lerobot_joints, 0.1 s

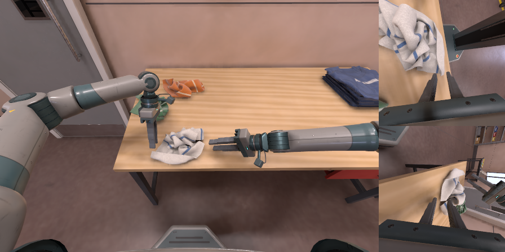R joints 78 56 -120 119 28 -3 -55, 512 -113 844, 28 80 -53, 18 50 85, 34. L joints 73 32 -84 96 99 -101 -26, 502 154 879, -45 2 -89, -89 3 45, 30. Torso joints 718. Base. Head 0 50. Camera 133 -1 1438, 64 0 -77, 0 -100 0
{"right_j1.pos": 78.0, "right_j2.pos": 56.5, "right_j3.pos": -119.6, "right_j4.pos": 119.3, "right_j5.pos": 28.1, "right_j6.pos": -2.5, "right_j7.pos": -55.5, "right_grip.pos": 26, "left_j1.pos": 73.4, "left_j2.pos": 31.8, "left_j3.pos": -83.9, "left_j4.pos": 96.0, "left_j5.pos": 99.4, "left_j6.pos": -101.3, "left_j7.pos": -26.4, "left_grip.pos": 24, "t1.pos": 717.8, "forward.pos": 0.0, "left.pos": 0.0, "turn_left.pos": 0.0, "pan.pos": -0.1, "tilt.pos": 50.1}

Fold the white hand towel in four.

{"right_j1.pos": 81.0, "right_j2.pos": 55.2, "right_j3.pos": -122.0, "right_j4.pos": 119.8, "right_j5.pos": 28.9, "right_j6.pos": -4.0, "right_j7.pos": -55.0, "right_grip.pos": 26, "left_j1.pos": 73.2, "left_j2.pos": 31.7, "left_j3.pos": -83.9, "left_j4.pos": 96.0, "left_j5.pos": 99.3, "left_j6.pos": -101.2, "left_j7.pos": -26.4, "left_grip.pos": 24, "t1.pos": 717.9, "forward.pos": 0.1, "left.pos": 0.0, "turn_left.pos": 0.0, "pan.pos": -0.1, "tilt.pos": 50.1}
